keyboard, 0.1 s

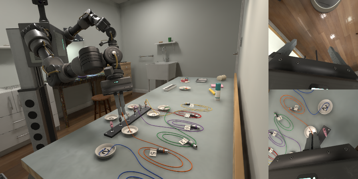R -58 199 490, 15 90 -40, -98 8 -18, 2. L -159 46 1137, 0 100 0, -20 0 98, 110. Camera 1097, -2 24 97, 100 6 0

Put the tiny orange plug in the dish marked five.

R> d4 r3 s5 k2 l3 x2
